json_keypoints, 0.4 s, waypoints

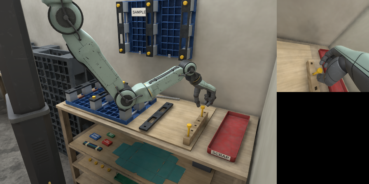R 711 -171 938, 1 -1 -100, 95 -32 2, 33, tips 20 30 148, 31 82 150, 8 82 149, -13 50 76. Base. Camera -136 -790 1447, 51 76 -40, 83 -56 -3
{"arm": {"points": [709.2, -170.6, 1057.5, 685.8, -162.8, 937.1, 736.0, -179.9, 938.0], "thumb": [19.6, 30.0, 148.2], "index": [31.1, 82.1, 149.7], "middle": [8.1, 82.1, 149.5], "ring": [-13.5, 49.7, 75.7]}, "base": [0.0, 0.0, 0.000]}

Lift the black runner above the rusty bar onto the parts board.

{"arm": {"points": [690.0, -129.9, 1102.1, 666.0, -122.9, 981.9, 716.1, -138.0, 982.4], "thumb": [19.8, 30.3, 148.2], "index": [31.1, 82.0, 149.7], "middle": [7.7, 82.8, 149.5], "ring": [-13.5, 48.0, 79.3]}}
